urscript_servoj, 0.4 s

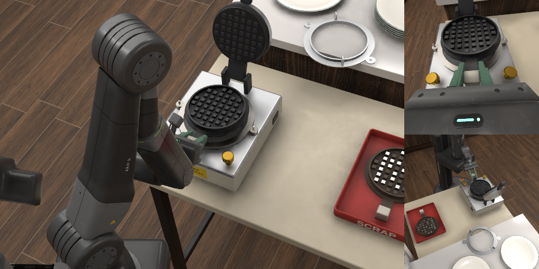R joints 48 34 134 153 45 6, 404 -189 895, 75 -35 -55, -42 -91 0, 28. Torso joints 423. Base. Camera -493 -367 2047, 61 11 -78, 6 -99 -9
servoj([0.8437, 0.5965, 2.3313, 2.6625, 0.7932, 0.1132])
rq_move(190)
set_torso([0.423])
set_base([0.000, 0.000, 0.0000])

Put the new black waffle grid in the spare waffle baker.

servoj([0.8292, 0.6690, 2.3457, 2.7111, 0.8790, 0.0617])
rq_move(255)
